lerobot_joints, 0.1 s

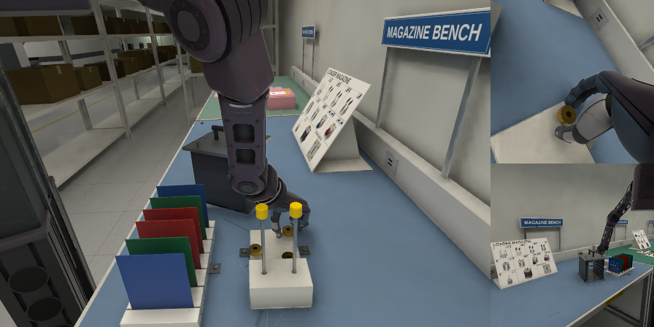R joints 43 46 -119 73 -30 -32 137, 383 -287 19, 1 0 -100, 100 0 1, 36, tips 12 15 105, 20 64 105, 5 64 105, -8 34 56, -19 34 49. Torso joints 929. Base. Camera 78 -677 415, 43 80 -43, 87 -49 -6
{"j1.pos": 43.1, "j2.pos": 46.2, "j3.pos": -119.4, "j4.pos": 72.8, "j5.pos": -30.0, "j6.pos": -32.0, "j7.pos": 136.8, "grip.pos": 45, "thumb_x.pos": 12.2, "thumb_y.pos": 14.8, "thumb_z.pos": 104.6, "index_x.pos": 20.0, "index_y.pos": 63.6, "index_z.pos": 105.3, "middle_x.pos": 5.2, "middle_y.pos": 63.9, "middle_z.pos": 105.4, "ring_x.pos": -8.4, "ring_y.pos": 33.8, "ring_z.pos": 55.5, "little_x.pos": -18.5, "little_y.pos": 33.6, "little_z.pos": 49.3, "t1.pos": 928.6, "forward.pos": 0.0, "left.pos": 0.0, "turn_left.pos": 0.0}

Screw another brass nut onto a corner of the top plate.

{"j1.pos": 43.2, "j2.pos": 46.2, "j3.pos": -119.5, "j4.pos": 72.9, "j5.pos": -29.9, "j6.pos": -32.1, "j7.pos": 136.7, "grip.pos": 36, "thumb_x.pos": 12.2, "thumb_y.pos": 20.8, "thumb_z.pos": 104.6, "index_x.pos": 20.0, "index_y.pos": 58.6, "index_z.pos": 105.3, "middle_x.pos": 5.2, "middle_y.pos": 58.9, "middle_z.pos": 105.4, "ring_x.pos": -8.4, "ring_y.pos": 33.4, "ring_z.pos": 54.8, "little_x.pos": -17.5, "little_y.pos": 32.6, "little_z.pos": 50.3, "t1.pos": 928.6, "forward.pos": 0.0, "left.pos": 0.0, "turn_left.pos": 0.0}
